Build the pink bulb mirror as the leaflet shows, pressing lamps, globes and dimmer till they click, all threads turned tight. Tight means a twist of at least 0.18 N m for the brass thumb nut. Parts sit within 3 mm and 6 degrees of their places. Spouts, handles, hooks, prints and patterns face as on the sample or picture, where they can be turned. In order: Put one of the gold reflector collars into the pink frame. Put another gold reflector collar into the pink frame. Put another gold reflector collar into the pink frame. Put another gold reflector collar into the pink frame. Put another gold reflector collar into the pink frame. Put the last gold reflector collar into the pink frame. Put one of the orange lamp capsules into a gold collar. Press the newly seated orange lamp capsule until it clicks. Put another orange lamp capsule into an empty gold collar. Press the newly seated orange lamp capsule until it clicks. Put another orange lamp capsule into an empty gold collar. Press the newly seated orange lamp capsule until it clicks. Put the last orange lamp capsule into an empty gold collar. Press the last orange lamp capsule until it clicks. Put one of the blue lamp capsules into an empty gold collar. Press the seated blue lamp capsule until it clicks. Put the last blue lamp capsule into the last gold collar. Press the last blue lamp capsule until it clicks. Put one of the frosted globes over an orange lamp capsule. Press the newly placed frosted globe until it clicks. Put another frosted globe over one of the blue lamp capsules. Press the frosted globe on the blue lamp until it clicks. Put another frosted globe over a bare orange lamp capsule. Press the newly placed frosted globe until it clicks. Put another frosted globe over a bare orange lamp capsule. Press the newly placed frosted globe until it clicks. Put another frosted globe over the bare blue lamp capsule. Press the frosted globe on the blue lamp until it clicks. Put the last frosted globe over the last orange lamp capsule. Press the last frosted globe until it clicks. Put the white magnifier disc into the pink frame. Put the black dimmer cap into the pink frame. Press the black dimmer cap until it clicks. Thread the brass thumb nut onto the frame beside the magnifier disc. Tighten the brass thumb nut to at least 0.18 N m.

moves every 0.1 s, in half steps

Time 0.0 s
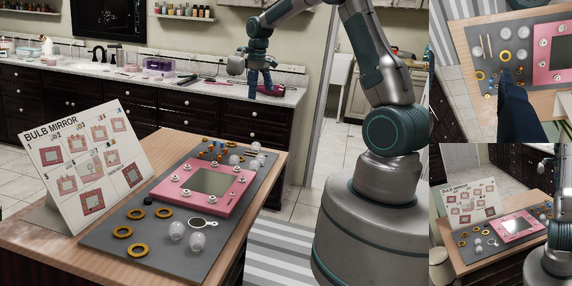C522 R544593586500600500428500430090e589493515

R501504504
B502496500
B508485500
B516471500
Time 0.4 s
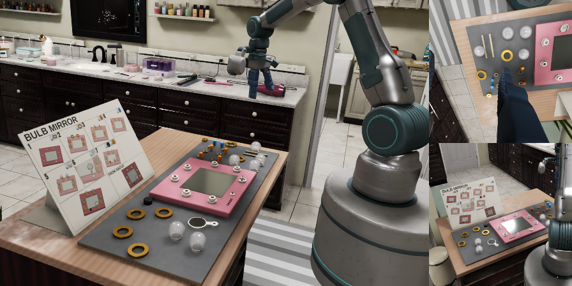C522 R545592589500600500428500430090e589493517

B523459500
B527450501
R499490477 B527449501
B524454500
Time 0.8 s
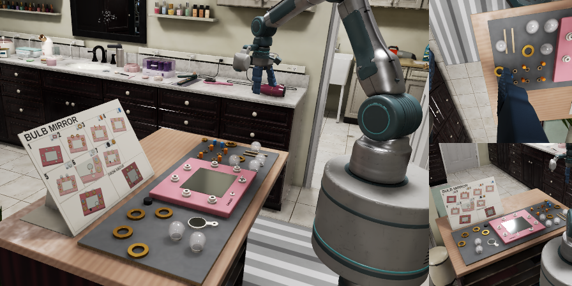C522 R552593612500600500429500430090e596491535

B519464500
B512477500
hold
hold
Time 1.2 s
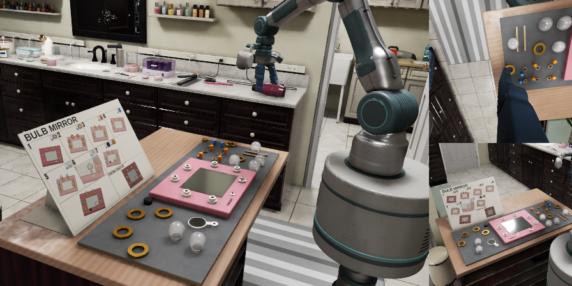C522 R555593621500600499428500430090e600491546

hold
hold
hold
hold
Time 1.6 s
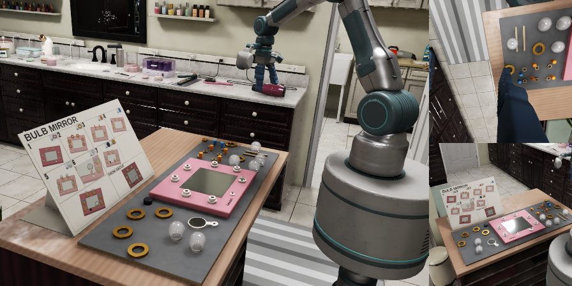C522 R555593620500600500428500430090e600491546

hold
hold
R500508497e498508501
R500522497e498524501
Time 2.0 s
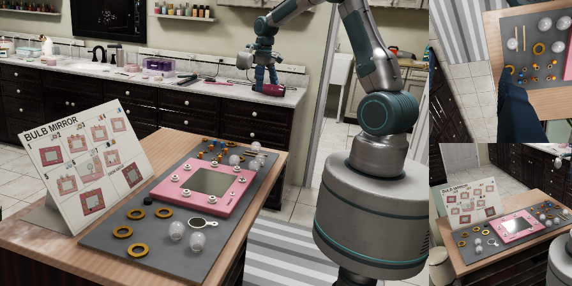C522 R555594620500600500428500430090e600491546

R500540497e498540501
R500550497e497548503
R500554497e498548504
R500550497e497546503
